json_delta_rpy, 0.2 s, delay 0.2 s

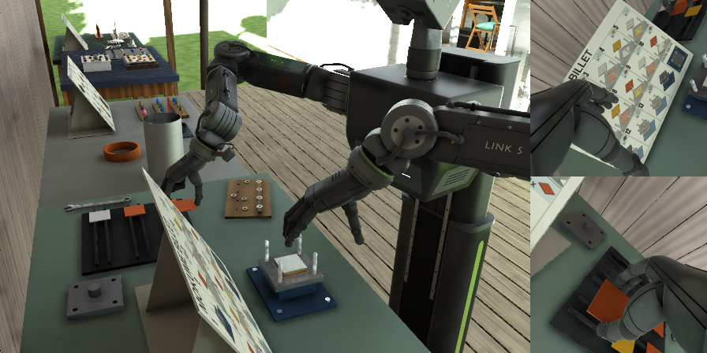R 501 -232 114, 0 0 -100, 97 -23 0, 47, tips 13 10 105, 20 70 106, 6 69 105, -8 34 52, -18 33 46. L 458 200 243, 0 0 -100, -77 64 0, 81, tips 13 10 103, 18 -89 104, 3 -90 105, -11 -90 102, -24 -88 86. Base. Camera 854 658 619, -49 -76 -42, -84 54 0

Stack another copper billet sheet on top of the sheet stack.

{"right": {"position": {"x": -15.0, "y": 42.0, "z": -0.8}, "grip": 0.40}}
